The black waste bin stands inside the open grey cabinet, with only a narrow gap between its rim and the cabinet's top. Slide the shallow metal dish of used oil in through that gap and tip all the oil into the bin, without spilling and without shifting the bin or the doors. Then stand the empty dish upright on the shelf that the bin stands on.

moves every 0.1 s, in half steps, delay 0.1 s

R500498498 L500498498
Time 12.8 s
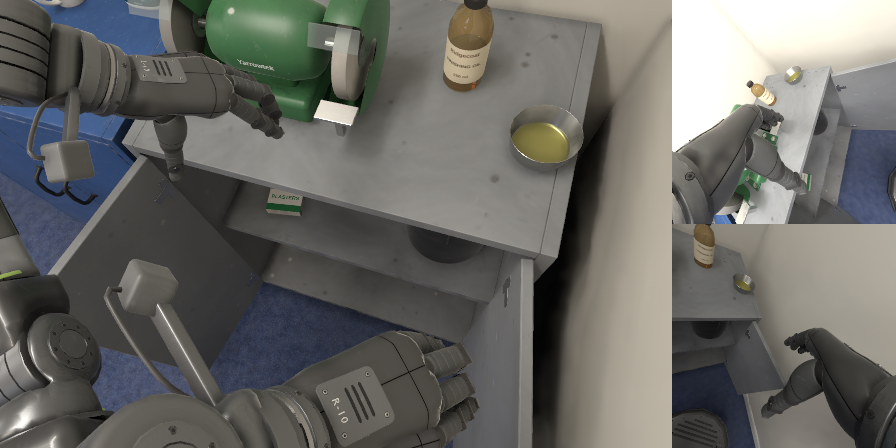C565 R494602256500600500590500543096t515488623i521606624m504606625r487607622l472604602e505562173 L454607318500600500410500457096t515512623i521394624m504394625r487393622l472396602e365593330

Lt500501499i500498499
Lt500508497i500491496m500495498r500498499
Lt499515492i500484491m500490494r500492495l499495497
Lt501520487i500479485m500482487r500485490l499489492
Lt501517487i500484488m500482486r500483488l498483485
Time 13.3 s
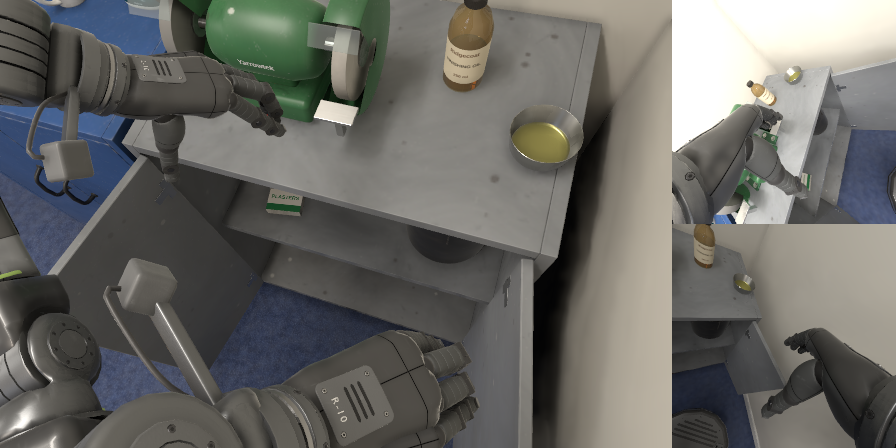C565 R494601256500600500590500543096t515488623i521606624m504606625r487607622l472604602e505562173 L454607318500600500410500456096t515520620i521388622m504389623r487390620l472395602e365593330

Lt500510491i500490490
Li500495494m500493494r500492494
Lt499501498m500497498r500494495l500496495
Lt500499500i500501501m500500501r500498499l500498498
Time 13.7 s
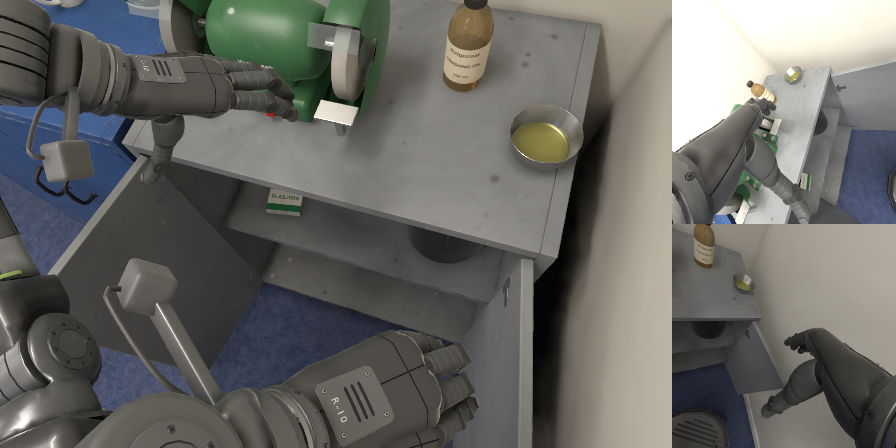C565 R494601256500600500590500543096t515488623i521606624m504606625r487607622l472604602e505562173 L454607318500600500410500456096t515536607i521371608m504371609r487373608l470379589e365593330

L504500498500500498500t500494506i500507507m500506506r500505504l502505505
L506506500500500494500t500489509i500511509m500511509
L512516504499498486500t500493505i500503501m500502501r500506504l501502502
L516526509497496480500t500500499i500503502m500502501r500502502l500501501
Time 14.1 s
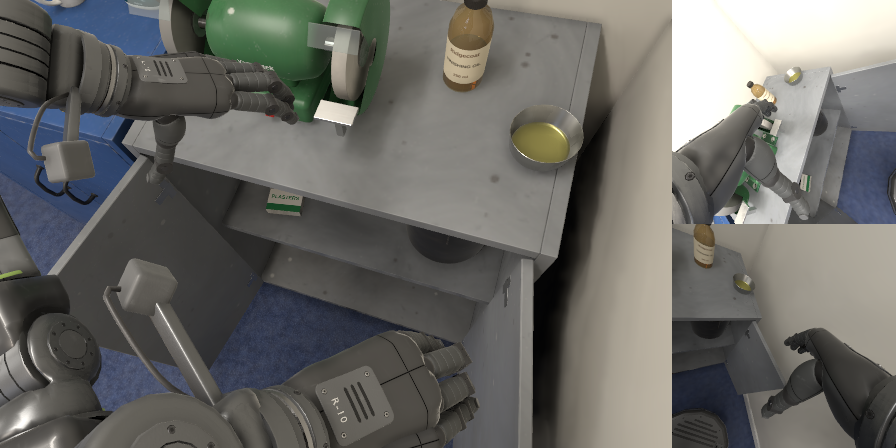C565 R494601256500600500590500543096t515488623i521606624m504606625r487607622l472604602e505562173 L455607318501600500410501456096t515533610i521375612m504373612r487374609l471381590e365594330

L525534515497494472500t500500499i500502502m500503502r500504504l500501501
L533542519495494464500
R502500498 L543544518492494460500t500498502r500503502
L551546518490494460500
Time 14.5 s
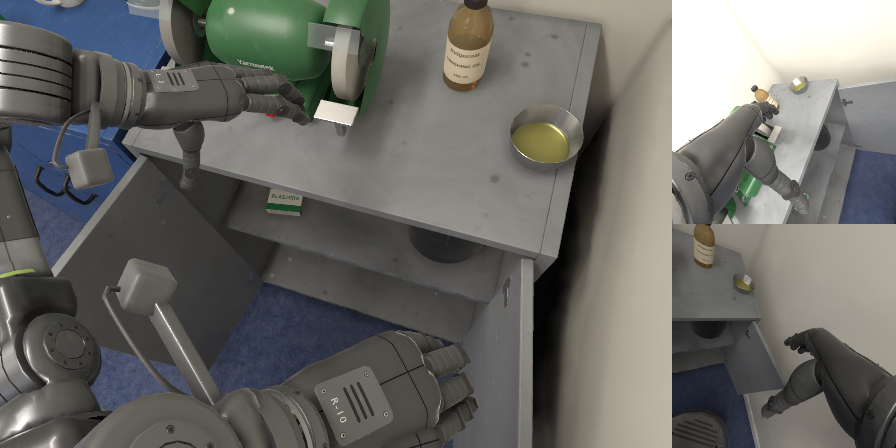C565 R493601256500600500590500543096t515488623i521606624m504606625r487607622l472604602e505562173 L459613321519598498413516453096t515528613i521380616m504380616r487379614l472384593e367611336

L565546515488492460500
L579546513489492462500t500498501
L595542512487490464500t500497502i500504502m500502501
L605536512483488467500t500488505i500508503m500505501
